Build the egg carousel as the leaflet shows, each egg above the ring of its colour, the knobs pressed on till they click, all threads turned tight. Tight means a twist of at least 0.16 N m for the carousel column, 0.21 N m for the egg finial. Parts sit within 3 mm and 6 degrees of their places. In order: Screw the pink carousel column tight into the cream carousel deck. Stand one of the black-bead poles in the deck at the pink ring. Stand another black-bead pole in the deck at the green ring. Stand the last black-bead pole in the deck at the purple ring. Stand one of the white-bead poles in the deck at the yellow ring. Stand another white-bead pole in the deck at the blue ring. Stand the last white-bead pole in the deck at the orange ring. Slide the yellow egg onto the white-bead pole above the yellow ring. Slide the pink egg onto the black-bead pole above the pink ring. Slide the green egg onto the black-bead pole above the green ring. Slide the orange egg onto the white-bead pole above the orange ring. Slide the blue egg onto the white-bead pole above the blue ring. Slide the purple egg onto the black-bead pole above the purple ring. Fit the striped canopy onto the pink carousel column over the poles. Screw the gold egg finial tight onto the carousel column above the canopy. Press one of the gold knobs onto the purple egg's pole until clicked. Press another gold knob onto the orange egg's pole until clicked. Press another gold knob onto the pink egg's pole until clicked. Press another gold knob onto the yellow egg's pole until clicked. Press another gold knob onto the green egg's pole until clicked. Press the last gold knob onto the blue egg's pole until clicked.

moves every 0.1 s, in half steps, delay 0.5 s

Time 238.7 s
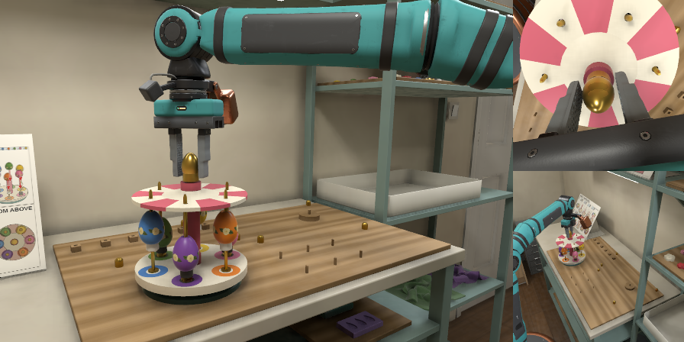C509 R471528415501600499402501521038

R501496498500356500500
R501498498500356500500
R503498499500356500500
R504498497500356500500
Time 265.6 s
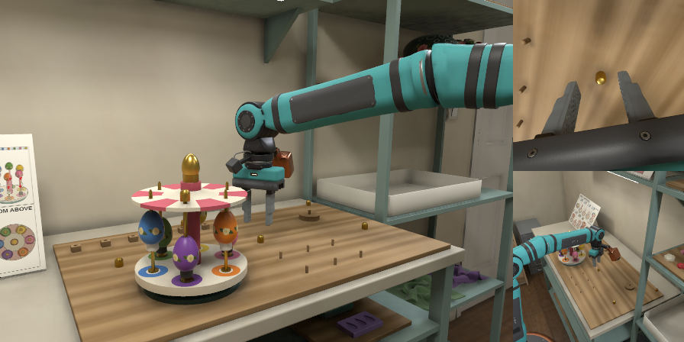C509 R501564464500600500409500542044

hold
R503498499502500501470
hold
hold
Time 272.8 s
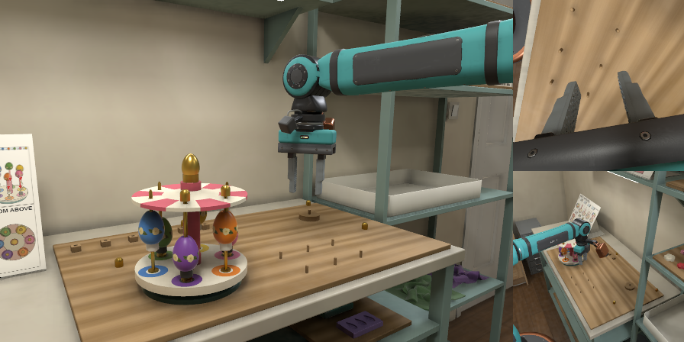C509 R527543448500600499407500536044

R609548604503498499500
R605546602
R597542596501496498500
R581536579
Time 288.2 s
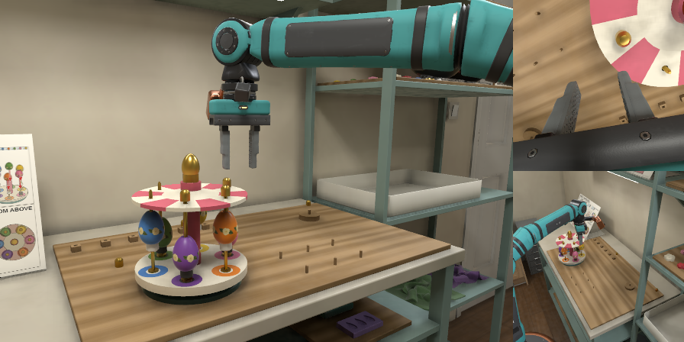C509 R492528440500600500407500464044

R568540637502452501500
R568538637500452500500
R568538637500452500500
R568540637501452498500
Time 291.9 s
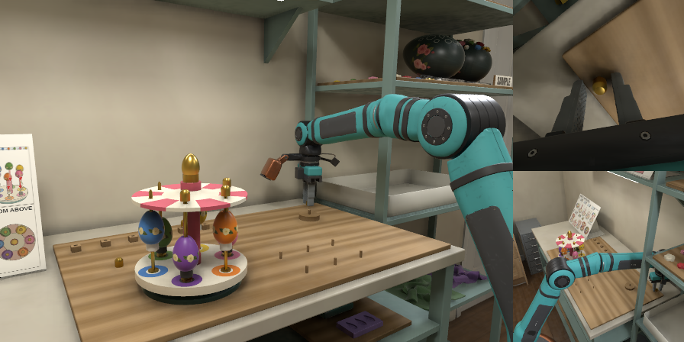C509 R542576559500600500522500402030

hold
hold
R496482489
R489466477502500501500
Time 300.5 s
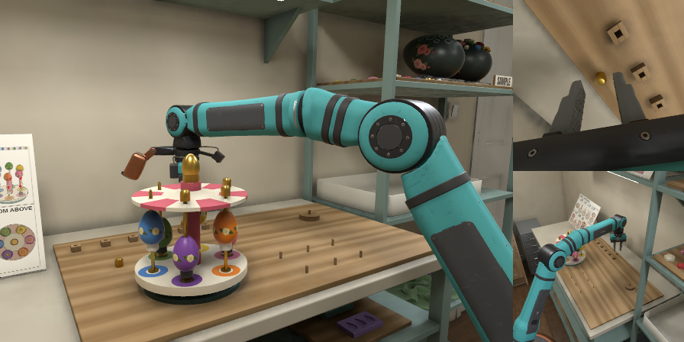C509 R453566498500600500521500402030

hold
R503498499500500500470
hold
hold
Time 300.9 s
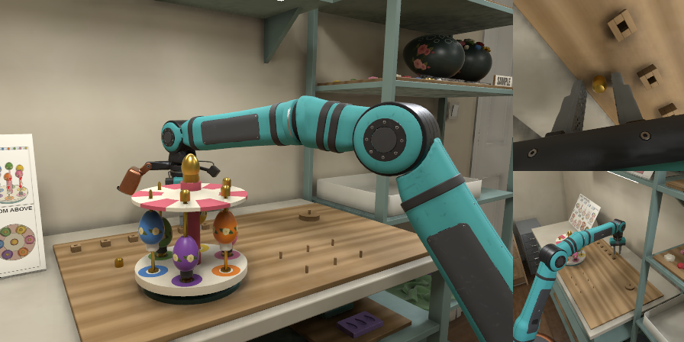C509 R450575498500600500521500402030

hold
hold
hold
R502478496
R502456492497504501500
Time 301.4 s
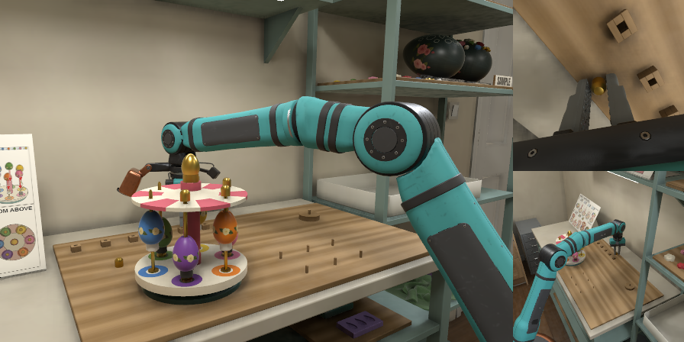C509 R451576498500600500521500402015

R503424472497514501500
R505402451499528502500
R505394418500546500500
R507398392500562500500
R509408375500572500500
R508416363500578500500
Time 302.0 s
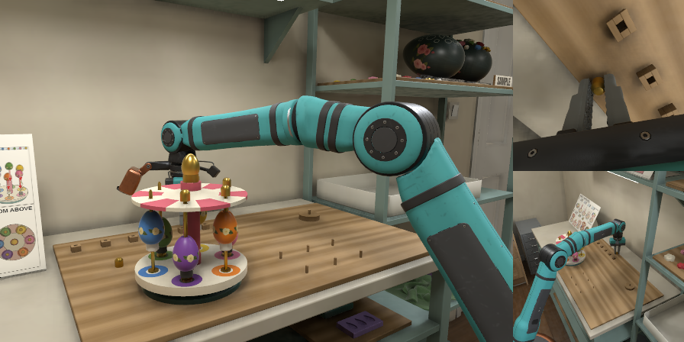C509 R451574497500600500521500402015

R510422360500580500500
R509424357500582500500
R510426355500582500500
R509426357500584500500
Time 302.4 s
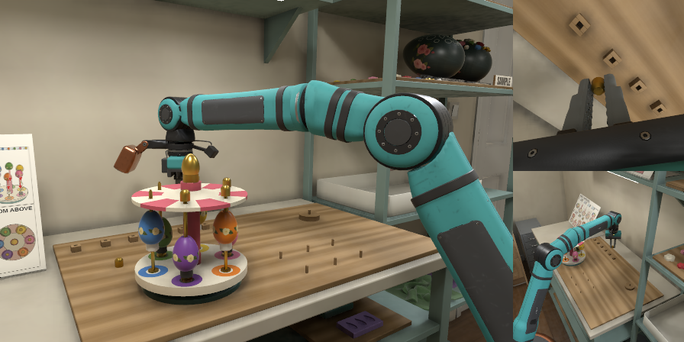C509 R451558487500600500499500400015

R509426357500584500500
R511428358500582500500
R510436364500578500500
R509448375500570500500
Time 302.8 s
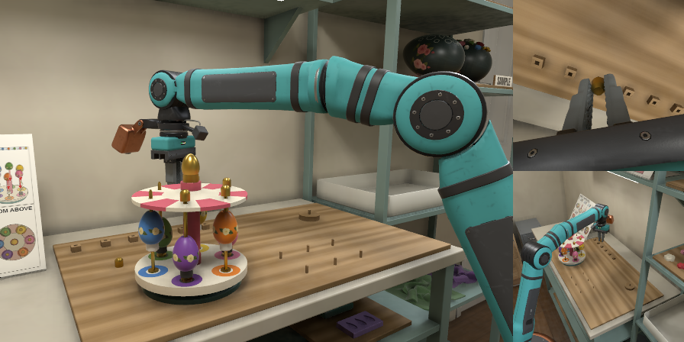C509 R452546465500600500456500410015

R507476405500554500500
R505500437497536501500
R503510468497520501500
R503508486
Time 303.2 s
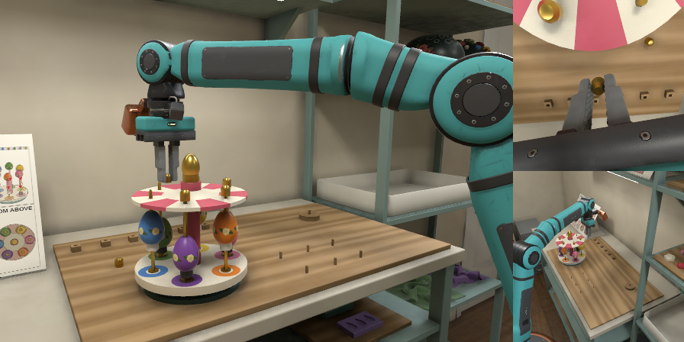C509 R453534442500600500420500440015

hold
hold
hold
hold
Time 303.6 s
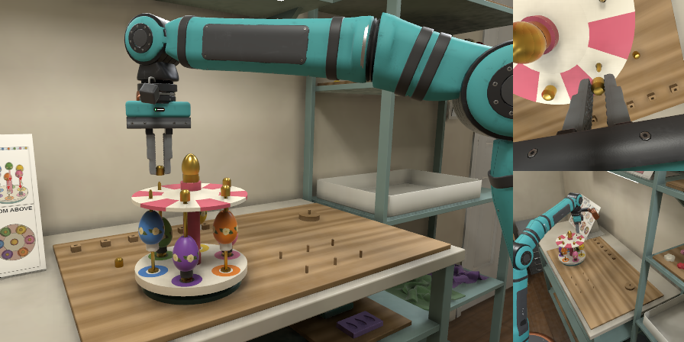C509 R454529425500600501405500469015

hold
R503500499
R503502499
R503506499
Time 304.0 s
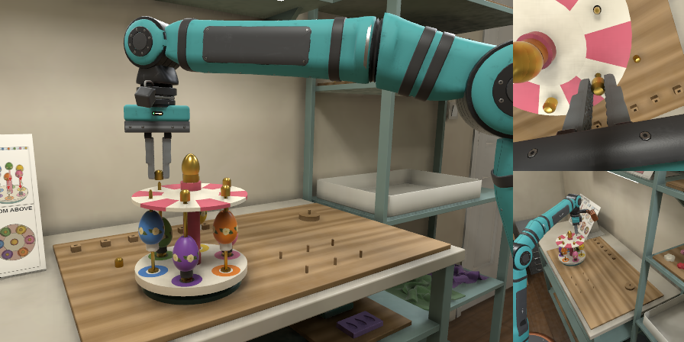C509 R454530423499600500404499473015

R504508497
R504510497
R504512497
R503512499
R503512499
R503510499
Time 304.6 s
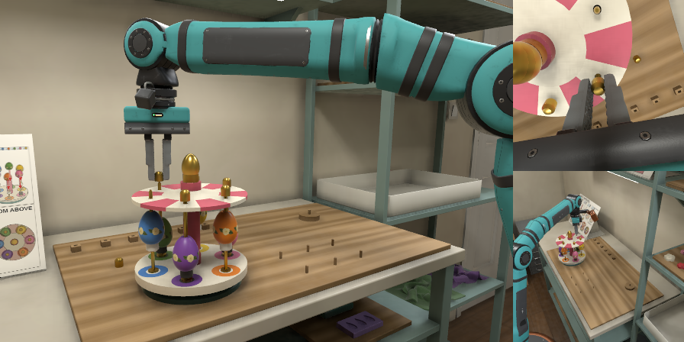C509 R454531424499600500404499473015

R503512499
R501516498
R500522500501500498500
R501524498
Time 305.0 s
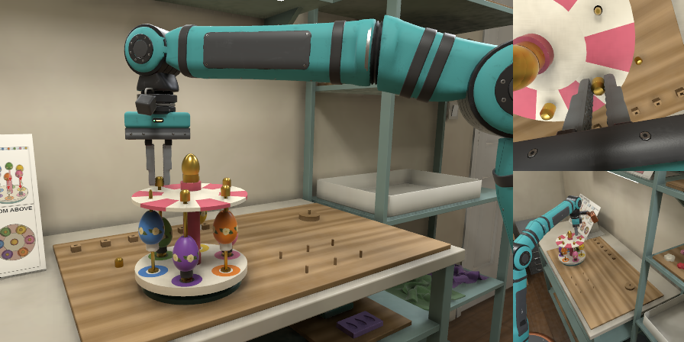C509 R455534423500600499404499473015

R500526500
R501498498500500500500
hold
hold
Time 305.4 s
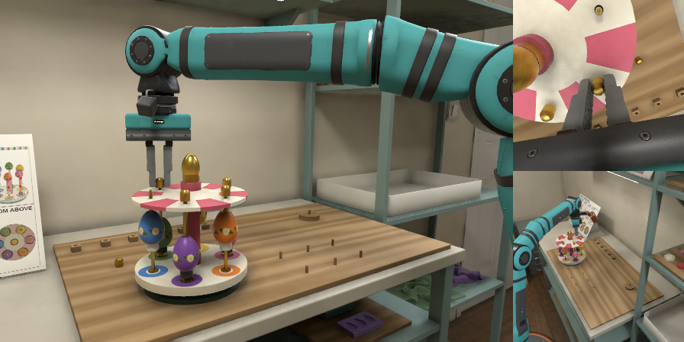C509 R455534423499600500404499473015

hold
hold
hold
R503496499500500500529
R501492498
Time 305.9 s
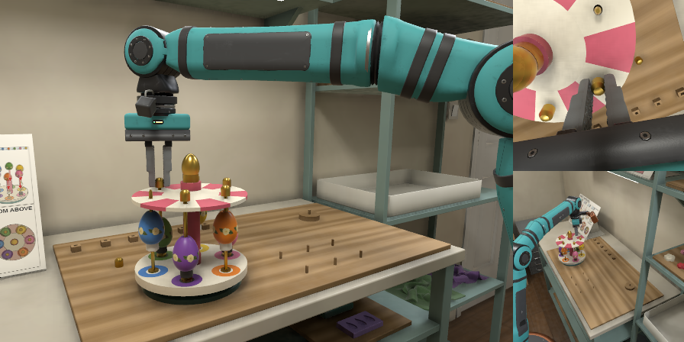C509 R455534424500600500404500473015

R500478500
R497462501498500499500
R478448504492502498500
R453444508483506494500
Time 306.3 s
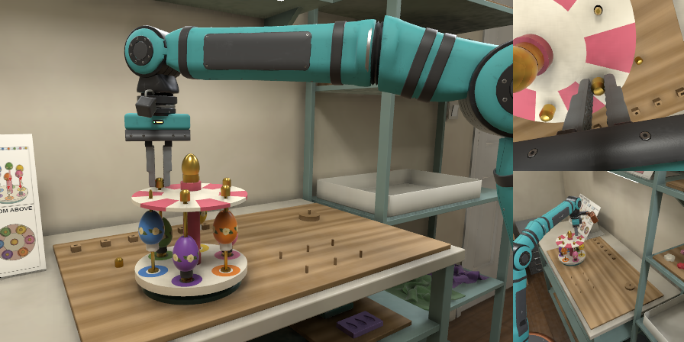C509 R455534423499600500404499473015

R425462516474508494500
R408492519469510491500
R411538520468508493500
R425580516471508495500
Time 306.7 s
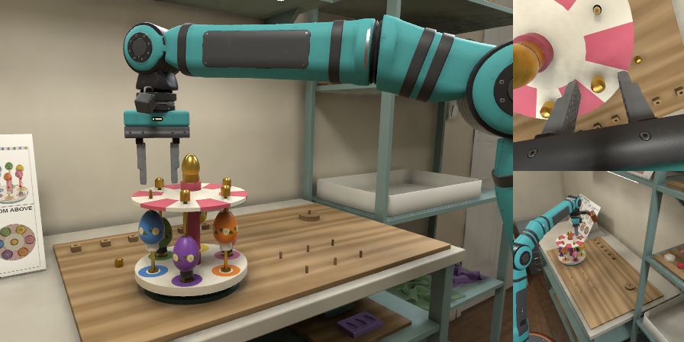C509 R454532424500600500404500473044

R445614511479506496500
R463630506486504497500
R479634503
R490628502496502500500
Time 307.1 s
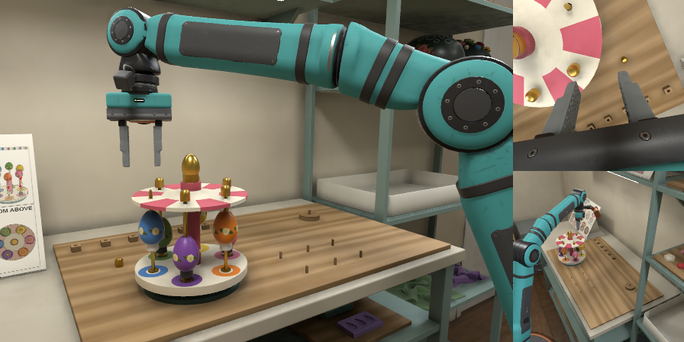C509 R444525426503599489403500477044

R497604501
R500576500
R503542499
R501520498500500500500
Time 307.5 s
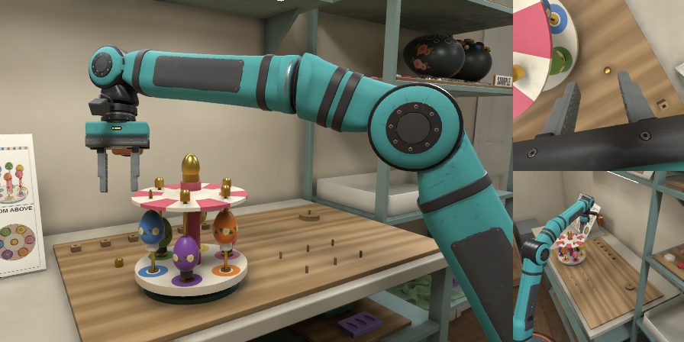C509 R434541428505597475402500480044

hold
hold
hold
R503496499
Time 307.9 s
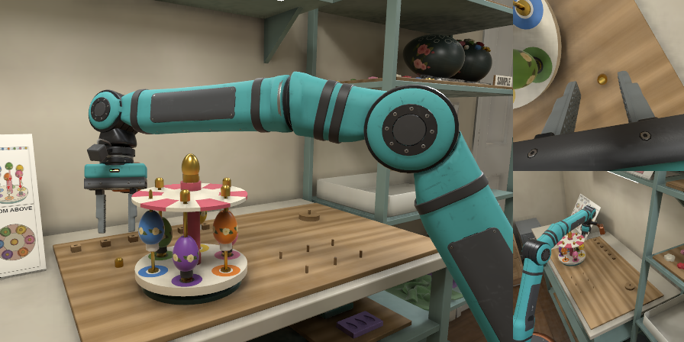C509 R432559428505596473402500481044

hold
hold
R503494499
hold
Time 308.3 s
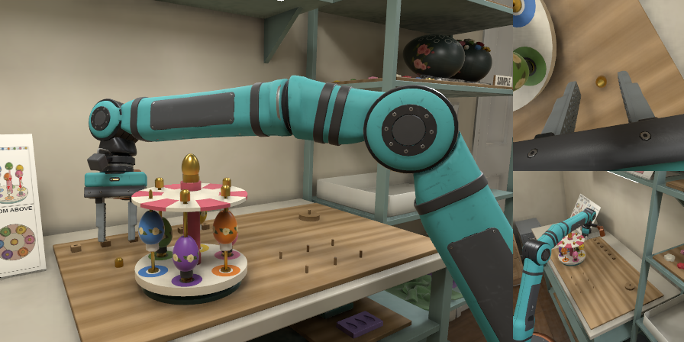C509 R432562428505596473402500481044

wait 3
R503510499500500500486
R504524502
R504544502
R504558502
R502558501
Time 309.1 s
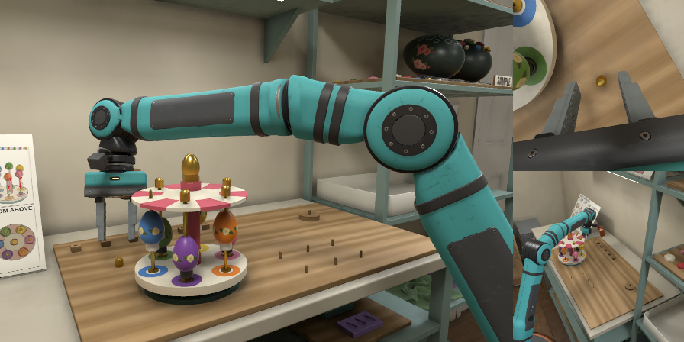C509 R432562428505596473402500481044

R503548499
R503528499
hold
hold
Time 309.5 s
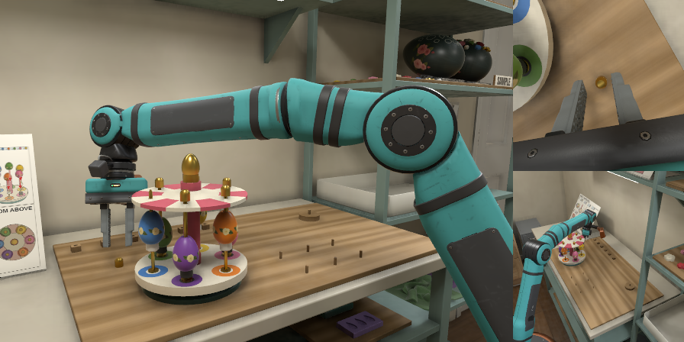C509 R432568429505596473402500481030

R503498499500500500470
hold
hold
hold
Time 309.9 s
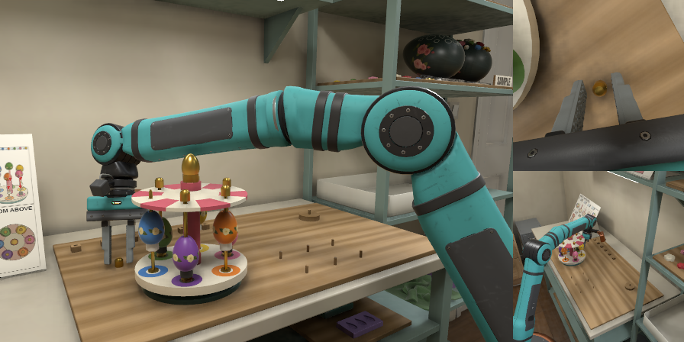C509 R432575429506596473402500481030

hold
hold
R501478498
R501454498
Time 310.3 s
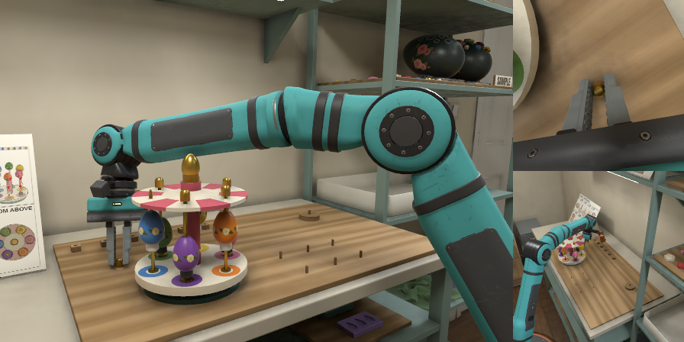C509 R432575429506596473402500481015

R503416499
R504384497
R505358498
R508344497
R511338496
R515338496
R522350496
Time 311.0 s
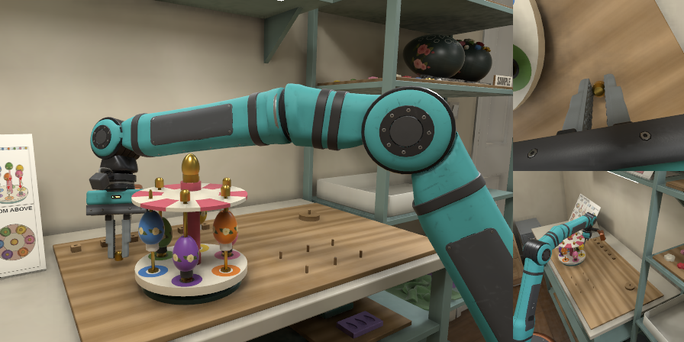C509 R432570429506596473402500481015

R530370493500500500500
R545410487
R556450477
R572484451
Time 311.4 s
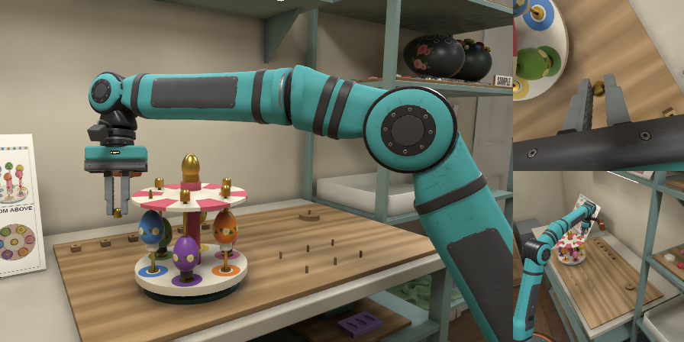C509 R433546429505596473402500481015

R582504421
R582514394
R574520385502500501500
R556526403
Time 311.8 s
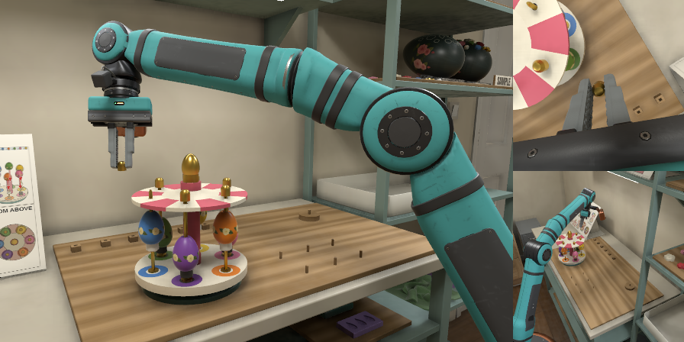C509 R437524428505596473402500481015

R537530431
R521522463
R511512483
hold
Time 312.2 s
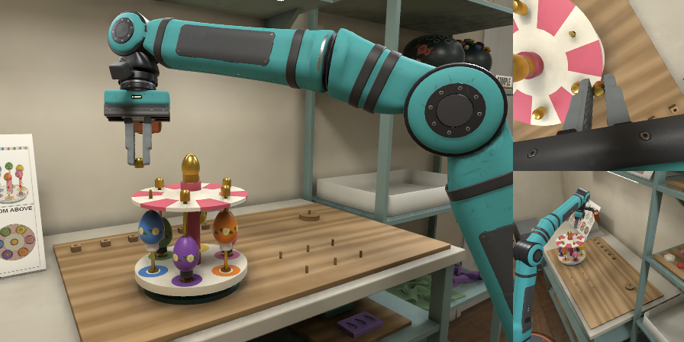C509 R448524418505596473402500481015

hold
hold
hold
hold
